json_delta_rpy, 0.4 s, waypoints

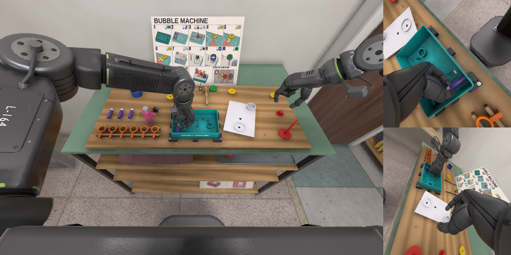R 461 -291 188, 0 0 -100, 51 86 0, 20, tips 12 17 104, 12 62 105, 6 37 62, -8 34 56, -18 33 50. L 477 51 42, -1 57 -82, -2 82 57, 2, tips 13 -29 104, 14 -50 105, 5 -37 53, -8 -34 48, -18 -34 43. Base. Head 0 54. Camera 126 -2 523, 58 0 -82, 0 -100 0

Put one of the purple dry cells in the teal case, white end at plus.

{"right": {"position": {"x": -0.1, "y": 0.2, "z": 0.1}, "thumb": {"thumb_x": -0.1, "thumb_y": -0.2, "thumb_z": 0.0}, "index": {"index_x": -0.1, "index_y": 0.0, "index_z": 0.0}, "middle": {"middle_x": 0.2, "middle_y": 0.0, "middle_z": 0.2}, "ring": {"ring_x": -0.1, "ring_y": 0.3, "ring_z": 0.0}, "little": {"little_x": 0.4, "little_y": 0.2, "little_z": 0.2}}, "left": {"position": {"x": 0.1, "y": 1.0, "z": -1.8}, "rotation": {"roll": 0.0, "pitch": 0.0, "yaw": 0.2}, "grip": 0.00, "thumb": {"thumb_x": 2.6, "thumb_y": -14.0, "thumb_z": -5.0}, "index": {"index_x": 1.8, "index_y": 14.7, "index_z": -5.8}, "middle": {"middle_x": 0.0, "middle_y": -0.5, "middle_z": -0.5}, "ring": {"ring_x": 0.0, "ring_y": -0.6, "ring_z": -0.6}, "little": {"little_x": 0.0, "little_y": -1.0, "little_z": -1.0}}, "base": {"forward": 0.2, "left": 0.1, "turn_left": 0.0}}
